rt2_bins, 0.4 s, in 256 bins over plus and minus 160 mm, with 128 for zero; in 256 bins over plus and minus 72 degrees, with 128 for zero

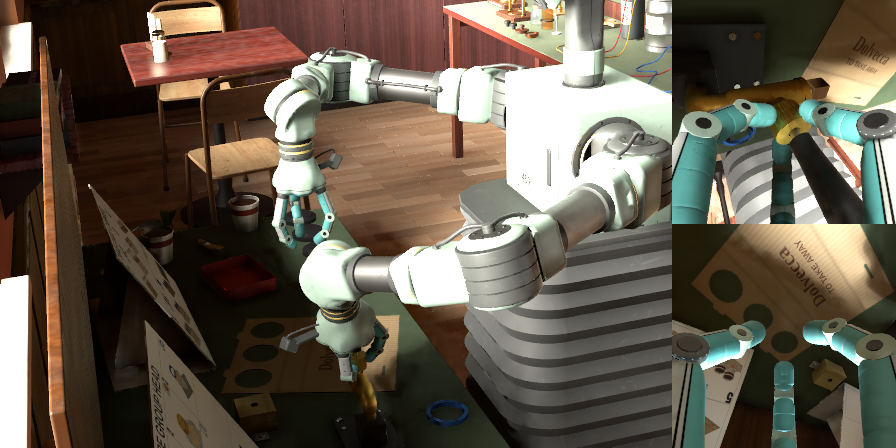R 471 -181 226, 0 -1 -100, 0 100 -1, 36, tips 0 -26 146, 23 13 147, -23 13 147. L 460 105 123, -21 -45 -87, 61 -75 25, 25, tips 0 23 145, 14 -7 143, -19 -13 146. Base. Camera 791 1542 952, -20 -91 -37, -97 24 -7

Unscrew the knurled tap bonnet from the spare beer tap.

0 128 128 128 128 128 128 190 128 128 128 128 128 128 128 128 128 125 128 128 128 128 181 238 128 128 128 128 128 128 128 128 128 128 128 128
